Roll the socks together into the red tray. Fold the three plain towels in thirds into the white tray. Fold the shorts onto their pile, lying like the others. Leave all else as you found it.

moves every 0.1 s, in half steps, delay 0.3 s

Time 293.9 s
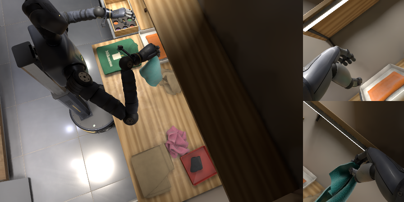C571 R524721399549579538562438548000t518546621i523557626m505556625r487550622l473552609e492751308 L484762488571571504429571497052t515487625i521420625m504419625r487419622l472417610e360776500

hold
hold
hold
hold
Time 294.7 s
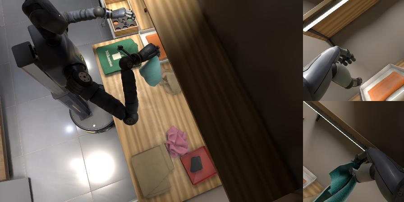C571 R524721399549579538562438548000t518546621i523557626m505556625r487550622l473552609e492751308 L484762488571571504429571497052t515487625i521420625m504419625r487419622l472417610e360776500

hold
hold
hold
hold
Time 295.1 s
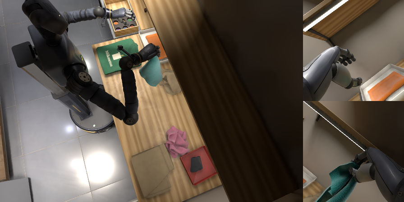C571 R524721399549579538562438548000t518546621i523557626m505556625r487550622l473552609e492751308 L484762488571571504429571497052t515487625i521420625m504419625r487419622l472417610e360776500

hold
hold
hold
hold
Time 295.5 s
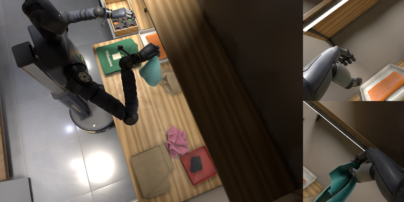C571 R524721399549579538562438548000t518546621i523557626m505556625r487550622l473552609e492751308 L484762488571571504429571497052t515487625i521420625m504419625r487419622l472417610e360776500

hold
hold
hold
hold
B500500501
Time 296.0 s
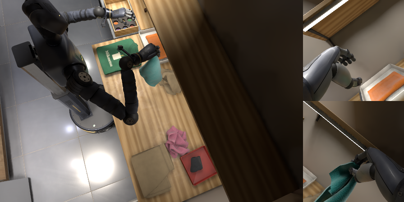C571 R524721399549579538562438548000t518546621i523557626m505556625r487550622l473552609e492751308 L484762488571571504429571497052t515487625i521420625m504419625r487419622l472417610e360776500

B497500508
B491500522
R496498501 L496498501 B484499538
R491496502 B478499551
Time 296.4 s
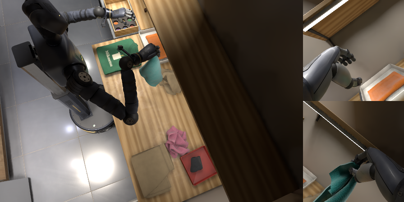C571 R524721399549579538562438548000t518546621i523557626m505556625r487550622l473552609e492751308 L484762488571571504429571497052t515487625i521420625m504419625r487419622l472417610e360776500

B474499561
R496498501 L494498500 B471498568
B470498573
L500500500 B470498571
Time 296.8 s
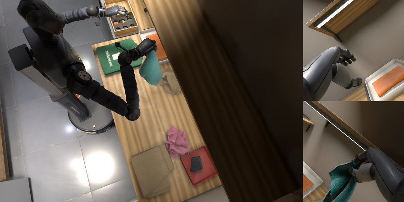C571 R517721410545579543557438554000t518546621i523557626m505556625r487550622l473552609e494751316 L468762495570571511430571490052t515487625i521420625m504419625r487419622l472417610e344776494

B471498566
B474498560
B479499549
B485499535
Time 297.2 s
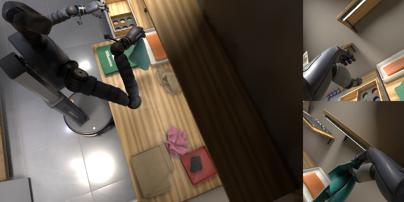C571 R498721431535579551545438565000t518546621i523557626m505556625r487550622l473552609e496751334 L432762503566571525434571475052t515487625i521420625m504419625r487419622l472417610e311776476

R506502500 L506502500 B491500520
B495500507
R504500499 L506502500 B490500500
B478500499
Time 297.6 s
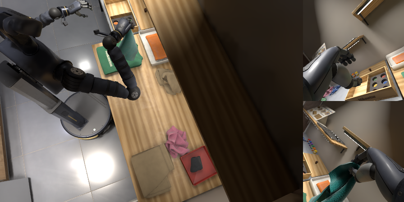C571 R481721442527579556534438571000t518546621i523557626m505556625r487550622l473552609e494751347 L405762504562570535439571465052t515487625i521420625m504419625r487419622l472417610e290776458

R496496493 L498496494 B464500499
B453500499
B444500499
B439500499
